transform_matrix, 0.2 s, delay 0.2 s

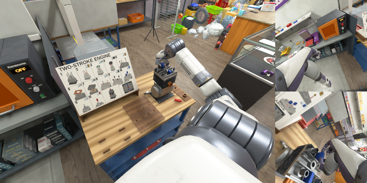R 479 -650 250, -5 -37 -93, 99 -17 1, 8, tips 16 32 106, 18 66 108, 7 45 63, -10 43 56, -22 42 51. L 394 468 514, 0 -17 -98, -100 -1 0, 96, tips 15 12 123, 21 -106 124, 4 -106 125, -13 -107 122, -28 -104 102. Base. Head -44 47. Camera 106 -54 725, 49 -48 -73, -70 -72 0
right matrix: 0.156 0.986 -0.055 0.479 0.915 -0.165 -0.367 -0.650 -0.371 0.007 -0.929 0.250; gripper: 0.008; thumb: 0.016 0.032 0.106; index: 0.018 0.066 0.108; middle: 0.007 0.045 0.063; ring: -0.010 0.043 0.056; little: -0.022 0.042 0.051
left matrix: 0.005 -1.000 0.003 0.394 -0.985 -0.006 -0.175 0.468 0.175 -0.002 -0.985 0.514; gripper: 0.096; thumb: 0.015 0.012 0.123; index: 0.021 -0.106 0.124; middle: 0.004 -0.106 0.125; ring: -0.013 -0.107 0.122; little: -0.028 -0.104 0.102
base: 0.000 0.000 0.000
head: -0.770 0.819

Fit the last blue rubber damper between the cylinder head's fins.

right matrix: 0.154 0.986 -0.061 0.478 0.917 -0.166 -0.363 -0.651 -0.368 0.000 -0.930 0.235; gripper: 0.000; thumb: 0.022 0.061 0.086; index: 0.026 0.032 0.081; little: -0.021 0.042 0.051
left matrix: 0.005 -1.000 0.002 0.396 -0.985 -0.006 -0.173 0.467 0.173 -0.001 -0.985 0.514
